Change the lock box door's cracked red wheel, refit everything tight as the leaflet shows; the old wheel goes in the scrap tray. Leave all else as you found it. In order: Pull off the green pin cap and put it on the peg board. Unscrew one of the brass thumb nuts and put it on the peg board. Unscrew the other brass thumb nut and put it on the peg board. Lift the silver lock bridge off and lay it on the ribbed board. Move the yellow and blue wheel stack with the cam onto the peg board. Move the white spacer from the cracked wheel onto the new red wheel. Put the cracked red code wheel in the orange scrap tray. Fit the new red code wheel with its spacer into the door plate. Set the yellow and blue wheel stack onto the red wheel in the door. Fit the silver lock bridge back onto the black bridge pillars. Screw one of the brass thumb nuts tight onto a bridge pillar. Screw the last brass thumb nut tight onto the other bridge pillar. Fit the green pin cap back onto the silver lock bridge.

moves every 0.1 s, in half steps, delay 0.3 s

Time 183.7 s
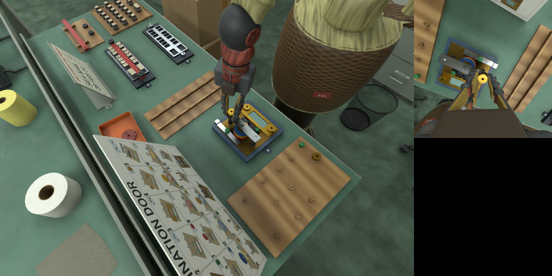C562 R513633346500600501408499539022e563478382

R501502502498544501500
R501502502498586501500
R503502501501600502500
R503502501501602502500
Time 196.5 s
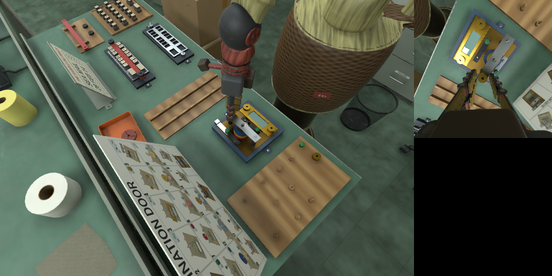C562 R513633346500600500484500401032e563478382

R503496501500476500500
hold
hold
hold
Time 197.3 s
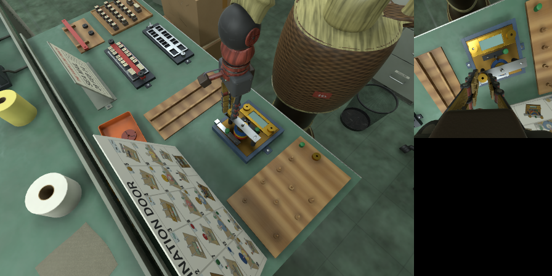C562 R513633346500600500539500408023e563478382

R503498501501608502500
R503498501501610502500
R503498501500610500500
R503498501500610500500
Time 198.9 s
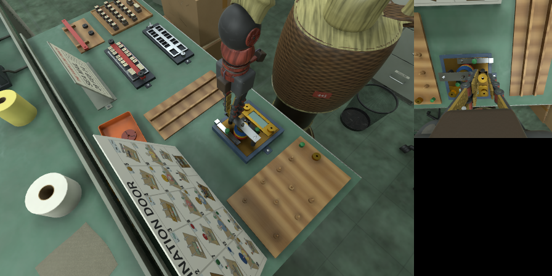C562 R513633346500600501453499588022e563479382

R502498499501612502500
R502498499498612501500
R502498499498610501500
R502498499501610502500
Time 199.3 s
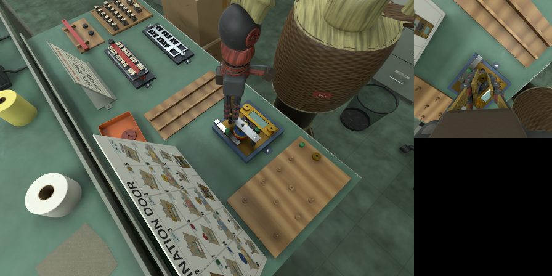C562 R513633346500600501534499594022e563479382

R500498500501610502500
R500498500498610501500
R500498500498610501500
R500498500501610502500
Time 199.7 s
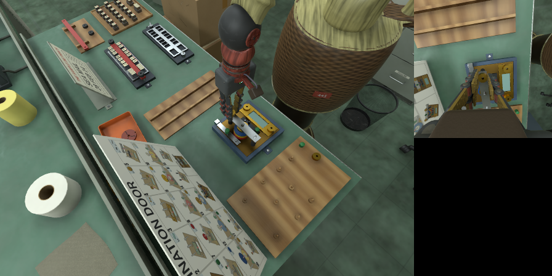C562 R514633346500600501588499548022e563479382

R500498500501610502500
R501498502501604502510
R501498502499564503500
R501498502499522503500
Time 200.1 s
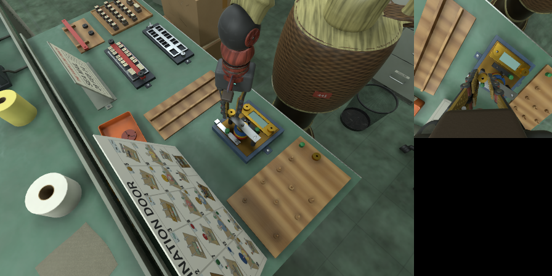C562 R513633346501600501591500458022e562479382

hold
R503496501500500500500
hold
R503496501500492500500
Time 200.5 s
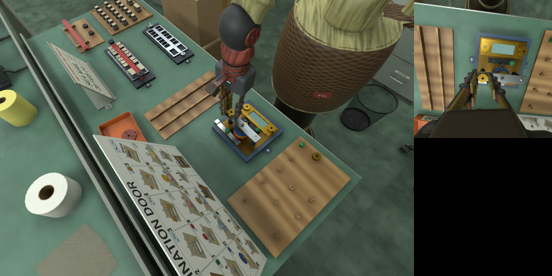C562 R513633346500600500575500433030e563479382

R501496502500456500500
R501496502500418500500
R503496501500400500500
R504496503500398500500
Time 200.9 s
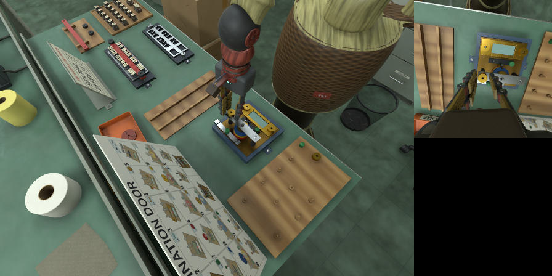C562 R513633346500600500583500445032e563479382

R504496503500398500500
R503496501500398500500
R503496501500396500500
R501498502500396500500
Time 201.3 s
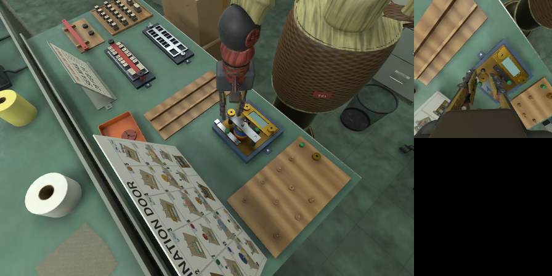C562 R513633346500600501600500508032e563479382

R501498502499398498500
R502496504499398498500
R502496504500398500500
R503496501500398500500
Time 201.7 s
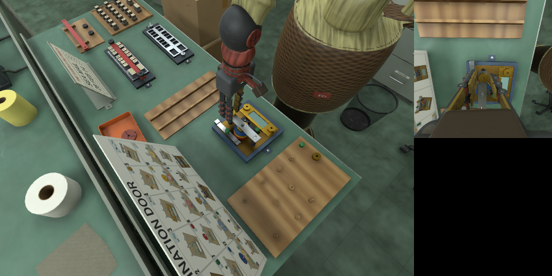C562 R513633346500600501558499582032e563479382

R503496501500396500500
R503496501500396500500
R503498501500398500500
R503498501500398500500
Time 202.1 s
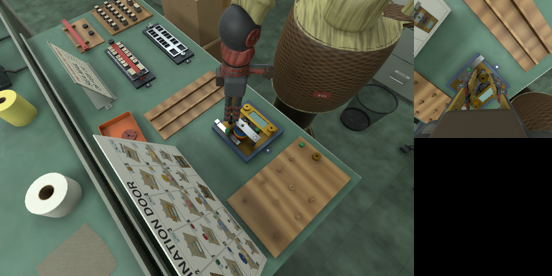C562 R513633346500600501484499599033e563479382

R501496502499396498500
R501496502499396498500
R501496502498398501500
R504498503498398501500
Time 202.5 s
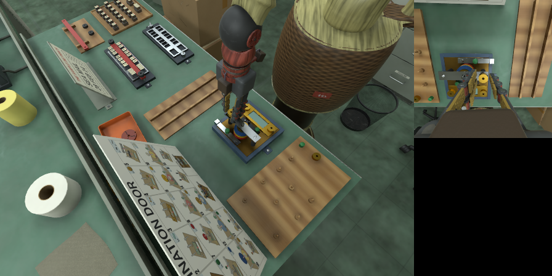C562 R513633346500600501425499566032e563479382

R504496503500398500500
R503496501500396500500
R502496499500396500500
R503498501500398500500
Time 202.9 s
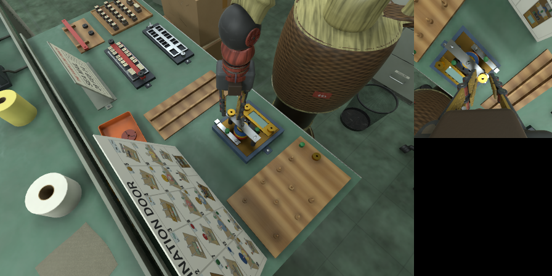C562 R513633346500600500401500485033e563479382

R503496501500398500500
R504496503498398501500
R503496501498398501500
R502498504500396500500
